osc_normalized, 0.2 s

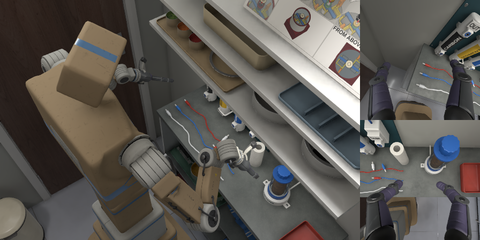R 412 -337 232, 48 -7 -88, -14 -99 0, 74, tips 0 -46 146, 0 44 147. L 462 299 187, 79 -7 -62, 20 -91 36, 126, tips 0 75 146, 0 -74 147. Base. Camera -234 -789 1556, 36 48 -80, 77 -63 -4

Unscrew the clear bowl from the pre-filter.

[-0.001, -0.002, -0.001, 0.000, 0.000, 0.000, -0.18, 0.000, 0.000, 0.000, 0.000, 0.000, 0.000, -0.001, -0.002, 0.001, 0.000, 0.000, 0.000, -1.00, 0.000, 0.000, 0.000, 0.000, 0.000, 0.000, 0.194, -0.104, -0.085]
